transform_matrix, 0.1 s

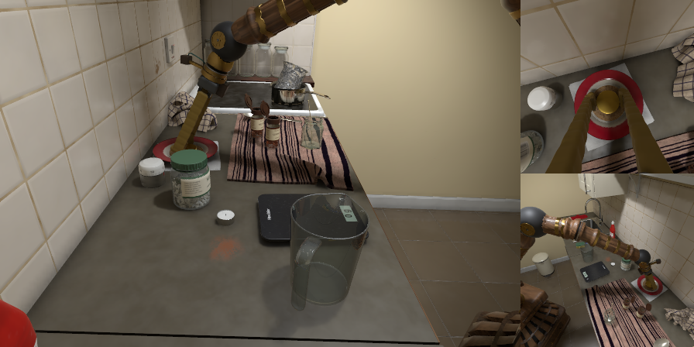R 1068 459 44, 35 27 -90, 61 -79 0, 60. Camera 256 948 442, 62 -62 -47, -70 -72 3
matrix: 0.707 0.614 0.351 1.068 0.552 -0.789 0.268 0.459 0.442 0.004 -0.897 0.044; gripper: 0.060

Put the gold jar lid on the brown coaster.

matrix: 0.706 0.614 0.351 1.067 0.552 -0.789 0.269 0.459 0.442 0.004 -0.897 0.043; gripper: 0.072
